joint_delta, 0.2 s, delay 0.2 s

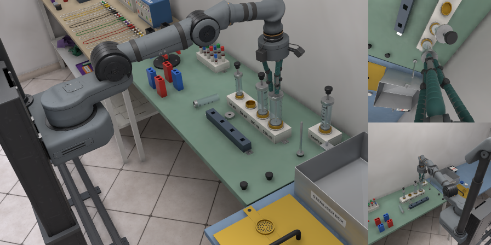R joints -4 13 77 22 -28 94 160, 742 -75 211, 3 -1 -100, 31 95 0, 15. Torso joints 902. Base. Camera -50 -1085 1069, 31 73 -60, 87 -48 -13

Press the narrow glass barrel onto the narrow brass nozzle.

R482520451527491523488540 B500500500
